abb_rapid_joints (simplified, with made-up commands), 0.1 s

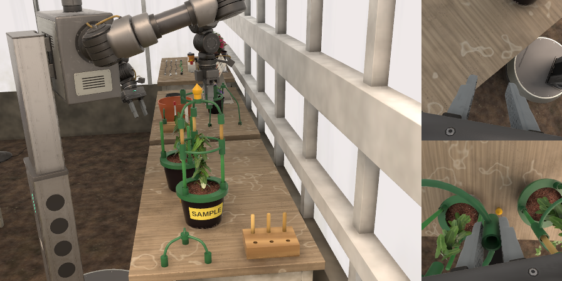R joints 110 26 -111 121 -71 10 12, 452 -180 383, 0 0 -100, -16 -99 0, 21. L joints 83 75 -120 121 -34 -1 50, 369 341 221, 12 -48 -87, -97 -24 0, 40. Torso joints 840. Base. Camera -304 -1605 805, 44 83 -34, 88 -48 -4
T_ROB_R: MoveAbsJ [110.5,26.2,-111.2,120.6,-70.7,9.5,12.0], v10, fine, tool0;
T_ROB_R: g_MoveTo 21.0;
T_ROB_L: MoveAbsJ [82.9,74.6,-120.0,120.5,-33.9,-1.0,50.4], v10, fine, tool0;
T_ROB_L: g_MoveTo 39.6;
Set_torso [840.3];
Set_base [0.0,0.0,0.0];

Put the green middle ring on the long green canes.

T_ROB_R: MoveAbsJ [110.4,20.5,-107.9,126.6,-70.3,9.4,18.5], v300, fine, tool0;
T_ROB_R: g_MoveTo 0.0;
T_ROB_L: MoveAbsJ [82.9,74.6,-120.0,120.5,-33.8,-0.9,50.4], v10, fine, tool0;
